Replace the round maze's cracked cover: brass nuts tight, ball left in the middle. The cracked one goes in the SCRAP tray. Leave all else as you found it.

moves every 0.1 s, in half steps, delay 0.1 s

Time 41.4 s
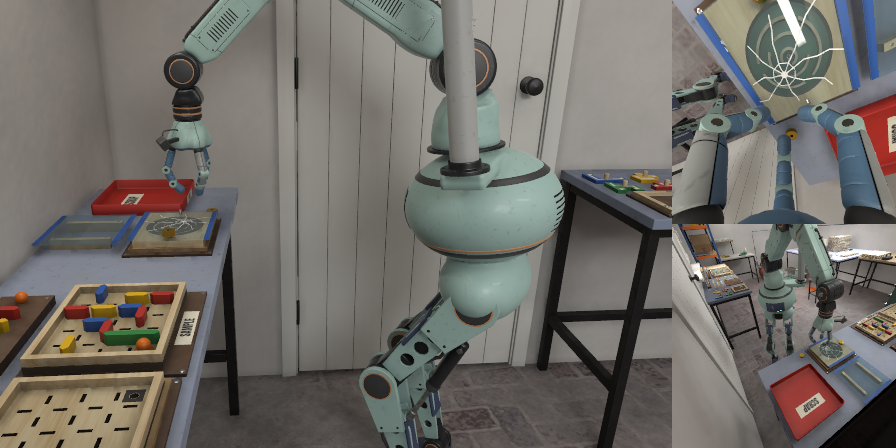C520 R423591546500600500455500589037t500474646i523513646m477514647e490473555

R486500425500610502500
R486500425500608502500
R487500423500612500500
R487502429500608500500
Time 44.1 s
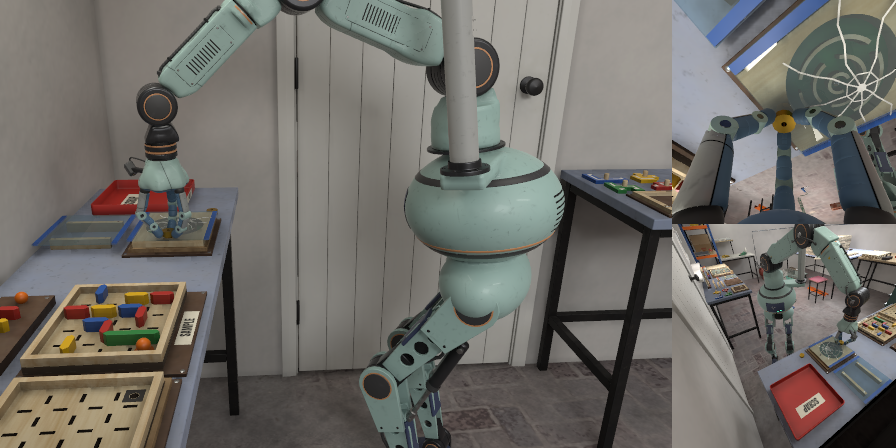C520 R419604517500600500585500553022t500481646i517510646m485509647e484487540

R500498500500454500500
R500498500500414500500
R500500500500394500500i493494497
R500498500498392498500t500507498i492493496m508496496
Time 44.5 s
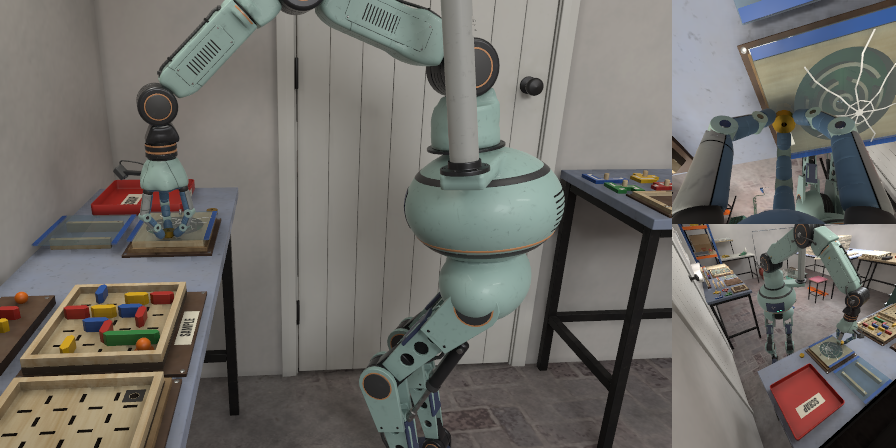C520 R419604517500600501544500590022t500481646i516511646m485509647e484487540

R500498500498392498500t500507497i491492495m509495495
R500500498500390500500t500508496i490491494m510494494
R500498498500388500500
R500498498500390498500t500508497
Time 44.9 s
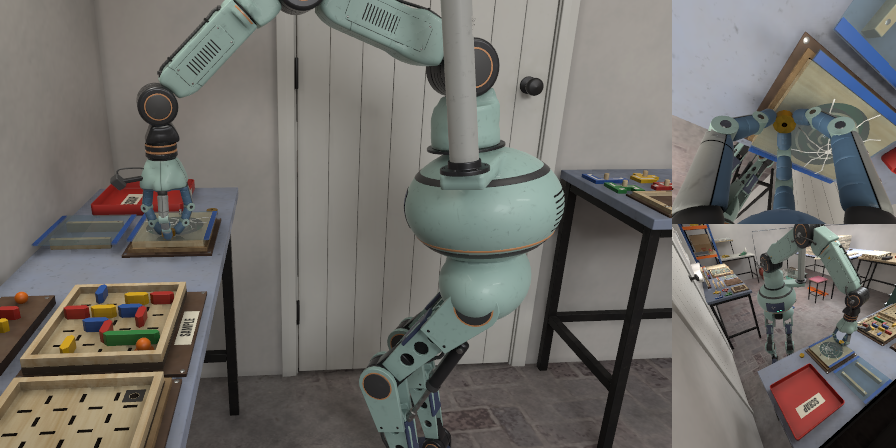C520 R419604517500600500473499596021t500482646i516511646m485509646e484487540

R500498498498390498500
R500498498498390498500
R500498498498390500500
R500498498500390500500
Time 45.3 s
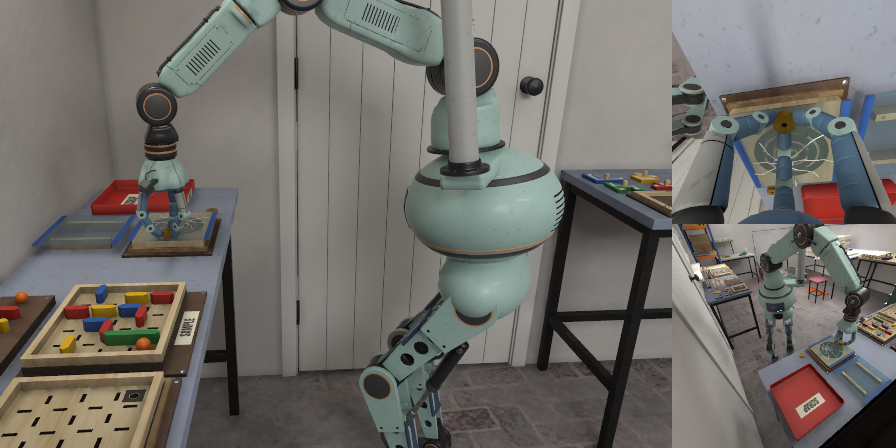C520 R419604517500600500411500545021t500482646i516511646m485509646e484487540

R502498498500390498500
R502498498500390498500
R502498498498390498500
R502498498498390498500i492490495m512494494
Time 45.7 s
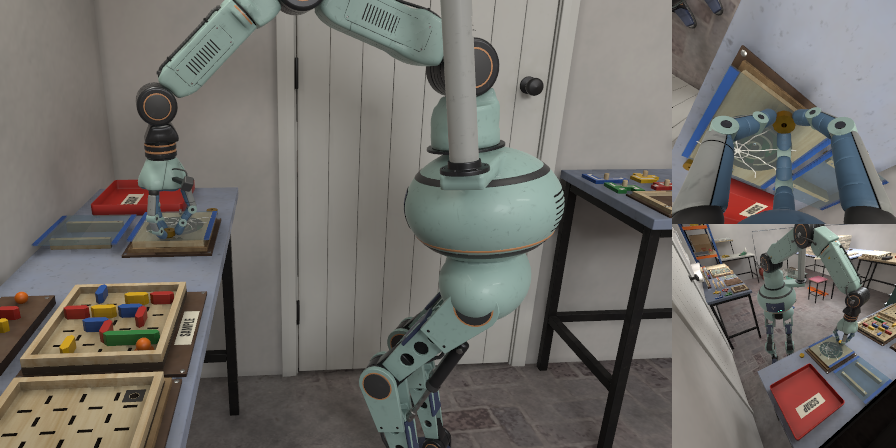C520 R419604517500600500411500455021t500482646i516511646m484509646e484487540

R502498498500388500500
R502498498500392500500
R502498498500392498500
R502498498500388498500
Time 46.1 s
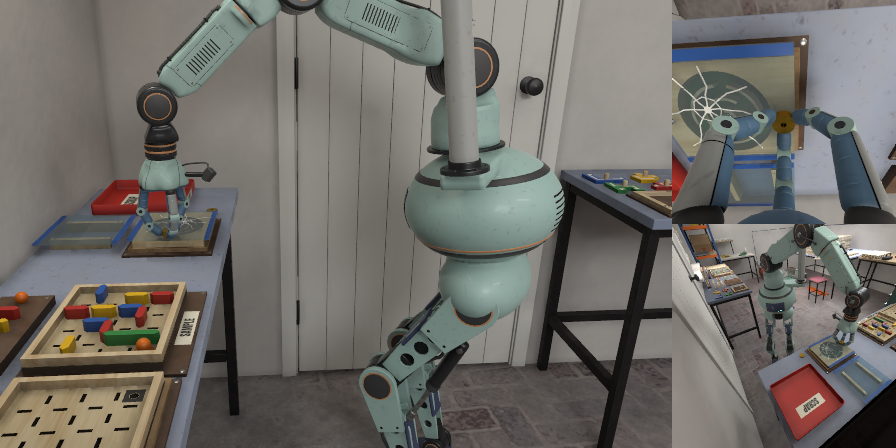C520 R419604517500600500475500403021t500481646i516510646m485509646e484487540

R502498498500390498500
R502498500500392498500
R504498501498390500500
R502498500498388500500t500509496m510495495
